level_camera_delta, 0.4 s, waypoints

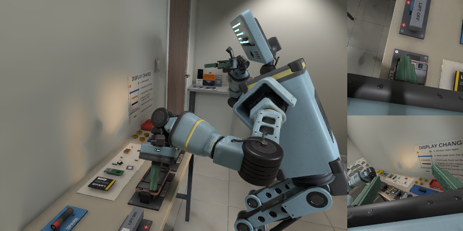R 220 91 1216, -88 7 -46, -45 11 88, 110. L -47 406 563, -13 84 -52, -97 0 25, 0. Base. Camera 459, 1 30 95, 100 -4 0

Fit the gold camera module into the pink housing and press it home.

L500513499 B500500500
